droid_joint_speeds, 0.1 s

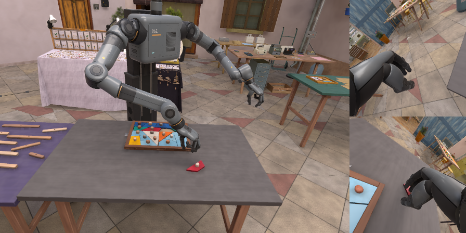R joints 27 54 -60 101 40 -36 20, 539 -155 77, -2 0 -100, 78 62 -2, 28, tips 17 25 124, 26 69 125, 6 69 125, -13 40 67. L joints -1 69 -25 105 29 -47 58, 532 439 151, 1 0 -100, -96 -28 -1, 27, tips 17 -25 123, 25 -68 125, 6 -69 125, -13 -40 67. Torso joints 708. Base. Camera 1042 -733 674, -64 60 -49, 66 75 6

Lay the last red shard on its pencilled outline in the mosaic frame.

[-0.12, -0.66, 0.43, -0.45, -0.90, -0.70, 1.24, 0.71, 0.000, 0.000, 0.000, 0.000, 0.000, 0.000, 0.000, 0.000, 0.000, 0.000, 0.000, 0.000, 0.00, 0.00, 0.00, 0.00, 0.00, 0.00, 0.00, 0.72, 0.000, 0.000, 0.000, 0.000, 0.000, 0.000, 0.000, 0.000, 0.000, 0.000, 0.000, 0.000, 0.000, 0.000, 0.000, 0.00]
